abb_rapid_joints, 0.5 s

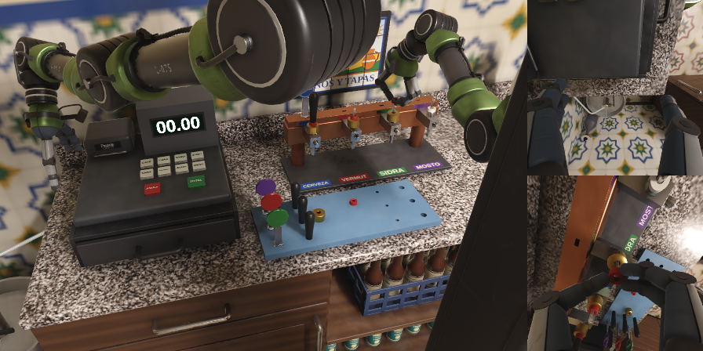R joints 6 27 86 24 -78 146, 683 -238 1126, 2 1 -100, -87 -50 -3, 12, tips 0 -15 129, 12 15 131, -12 14 131. L joints 35 63 24 -29 -116 -48, 580 627 1149, 0 0 -100, -99 12 0, 126, tips 0 75 145, 12 -74 147, -12 -74 147. Torso joints 825. Base. Camera -289 327 1687, 79 -15 -60, -21 -98 -4
T_ROB_R: MoveAbsJ [6.1,27.2,85.7,23.5,-78.2,146.4], vmax, fine, tool0;
T_ROB_R: g_MoveTo 12.1;
T_ROB_R: Set_thumb [0.0,-15.1,129.5];
T_ROB_R: Set_index [11.5,14.6,130.9];
T_ROB_R: Set_middle [-11.5,13.6,130.8];
T_ROB_L: MoveAbsJ [35.0,63.0,24.1,-28.5,-115.9,-48.0], vmax, fine, tool0;
T_ROB_L: g_MoveTo 126.1;
T_ROB_L: Set_thumb [0.0,75.2,145.4];
T_ROB_L: Set_index [11.5,-74.1,146.5];
T_ROB_L: Set_middle [-11.5,-74.1,146.5];
Set_torso [824.6];
Set_base [0.0,0.0,0.0];

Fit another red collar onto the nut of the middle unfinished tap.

T_ROB_R: MoveAbsJ [6.1,26.0,82.5,24.0,-74.2,144.5], vmax, fine, tool0;
T_ROB_R: g_MoveTo 8.6;
T_ROB_R: Set_thumb [0.0,-13.2,128.8];
T_ROB_R: Set_index [11.5,12.4,130.4];
T_ROB_R: Set_middle [-11.5,12.6,130.2];
